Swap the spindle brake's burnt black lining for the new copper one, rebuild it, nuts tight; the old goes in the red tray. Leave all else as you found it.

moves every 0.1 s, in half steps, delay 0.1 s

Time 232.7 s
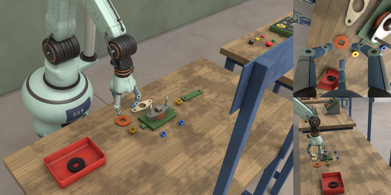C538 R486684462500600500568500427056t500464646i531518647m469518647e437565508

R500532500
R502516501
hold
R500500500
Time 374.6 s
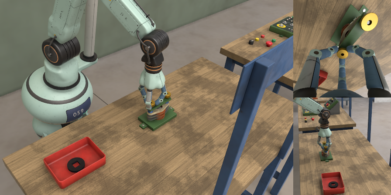C538 R512676462500600500573500431027t500480647i519511647m480512647e449570502

Rt500510495i487492493m516490492
Rt500514493i481489490m521487489
Rm519489490
Ri482491491
hold
Rm518489490
hold
Rt500516492i479490489m521487488
R502500501500508500500t500521488i473486482m527483481
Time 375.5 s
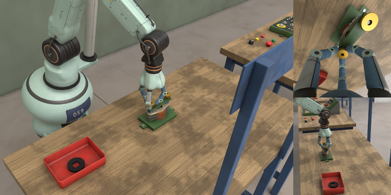C538 R512676462500600500573500431024t500482646i518510646m483511646e449570502

R500500500500516500500t500522488i472486482m528483481
R500498500500518500500t500525485i469484478m532480476
R502498501500518500500t500527483i465483474m534478473
R502498501501516498500t500530480i462482469m536476468
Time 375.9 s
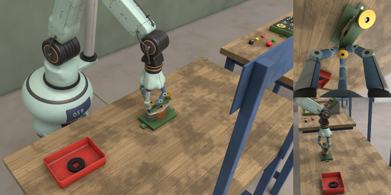C538 R512677462499600500565500424023t500482646i518508646m484512646e449570502

R502498501501514498500m535475469
R502498501500514500500i461484470m534474469
R503498500500512500500t500529481i460484469
R503498500498510499500
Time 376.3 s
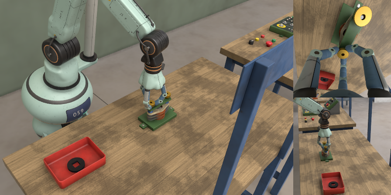C538 R512677462500600500557500418023t500483645i519507645m485514646e449570502

Ri460486470m533471469
R500498500500504500500
R500498500500506500500
R500498500500506500500i460488470m533470468
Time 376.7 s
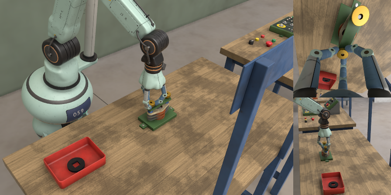C538 R513677462500600500554500416022t500482645i518506645m485514646e449569502

R500498500500504500500
R500498500500508500500i460489470m532469468
R500498500500510500500
R500498500500510500500
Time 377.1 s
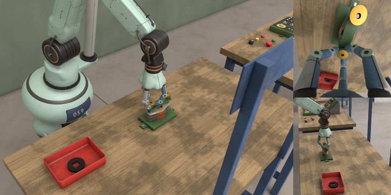C538 R513677462500600500550500413022t500483645i518506645m485514646e449570502

Ri459490470m532468468
R501498498501504498500
R501498498501506498500i458491470m536474468
R500498497500506500500
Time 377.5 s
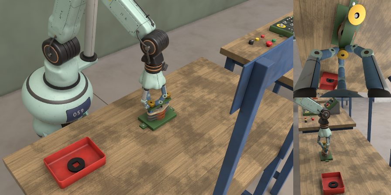C538 R513677462500600500547500412022t500483645i518506645m481508646e449570502

R500498497500506500500
R501498498500506500500t501528482m537476467
R501498498500506500500
R500498497500506500500
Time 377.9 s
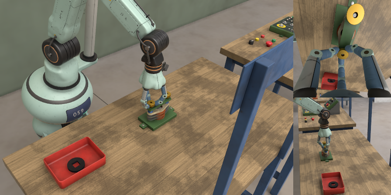C538 R513677462500600500544500410022t500483645i518507645m481508646e449570502

R500498497500506500500i458492469m536476468
R501498498500506500500
R501498498500506500500t501527483m537476468
R500498497501506498500
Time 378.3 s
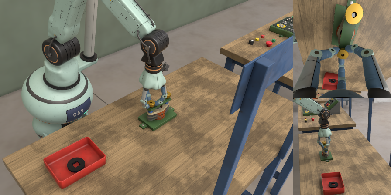C538 R513677462500600500542500409022t500483645i518507645m481508646e449570502

R500498497501506498500
R500498497500508500500t501527483i457493469
hold
R501498498500506500500
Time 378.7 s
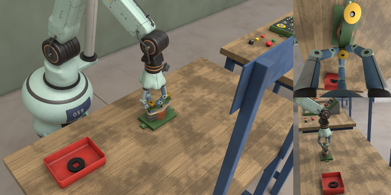C538 R513677462500600500539500408022t500483645i518507645m482509646e449570502

R500498497500508500500t501526484
R500498497500510500500
R500498497500512500500
R500500500500498500500t501526484i456494468
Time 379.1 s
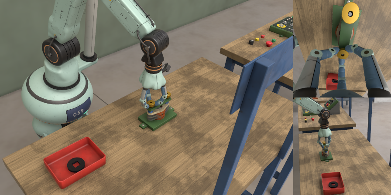C538 R513677462500600500535500406022t500483645i518507645m482509646e449570502

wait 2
Rt501525485
hold
R500500497500504500500
R500498497501510498500
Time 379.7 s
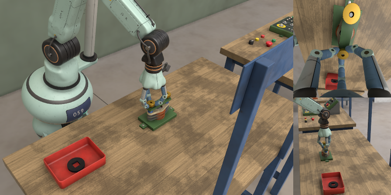C538 R513677462500600500537500407022t500484645i517508645m481508646e449570502

R500496494501514498500
R500496494501518498500t501524486i456494468m538477467
R501498496500522500500
R501498496500528500500
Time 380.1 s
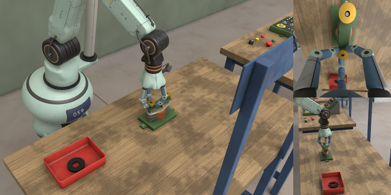C538 R513677462500600500528500404022t500483645i517508645m481508646e449570502

R500496497500534500500
R498496496500544500500
R498498496500550500500
R498498496500554500500
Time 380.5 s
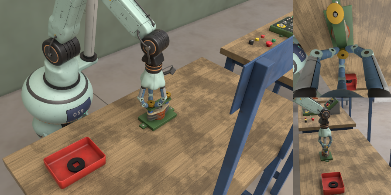C538 R513677462500600500502500400022t500484645i518508645m481509646e449570502

R498496496500556500500
R498498496500556500500
R498498496501554498500
R500498497501544498500t501524485m536472465
